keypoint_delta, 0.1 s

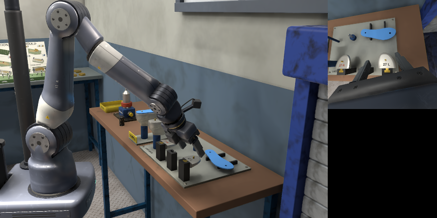R 88 426 960, 42 83 36, 64 1 -77, 73. Base. Camera 1389, 0 29 96, 100 0 0

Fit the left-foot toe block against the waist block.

R502522496501501499501500499
